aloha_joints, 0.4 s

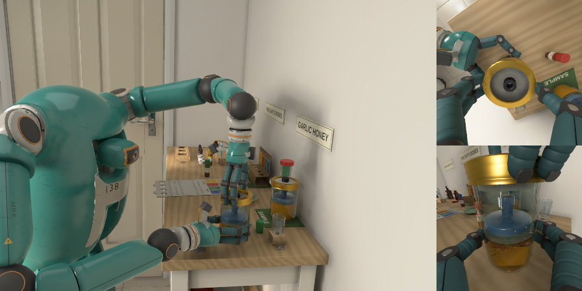R joints 36 45 -47 110 -131 8 -91, 483 0 45, 54 84 -11, 84 -54 1, 73, tips 0 -46 145, 12 45 147, -12 45 147. L joints 110 34 -84 80 -75 85 147, 488 2 135, 0 1 -100, 19 98 1, 79, tips 0 49 145, 12 -47 146, -12 -46 146. Torso joints 476. Base. Camera 608 -835 466, -20 95 -23, 98 22 4
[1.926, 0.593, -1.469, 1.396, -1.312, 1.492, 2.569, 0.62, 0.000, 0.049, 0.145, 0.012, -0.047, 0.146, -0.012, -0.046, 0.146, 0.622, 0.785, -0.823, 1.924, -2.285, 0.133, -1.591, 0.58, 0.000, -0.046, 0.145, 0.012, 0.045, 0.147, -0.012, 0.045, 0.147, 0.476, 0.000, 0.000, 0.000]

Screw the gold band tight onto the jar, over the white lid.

[1.915, 0.590, -1.476, 1.400, -1.321, 1.479, 2.571, 0.51, 0.000, 0.000, 0.130, 0.012, -0.007, 0.137, -0.012, -0.006, 0.137, 0.625, 0.788, -0.826, 1.922, -2.284, 0.130, -1.591, 0.47, 0.000, 0.002, 0.130, 0.012, 0.005, 0.137, -0.012, 0.005, 0.137, 0.476, 0.000, 0.000, 0.000]
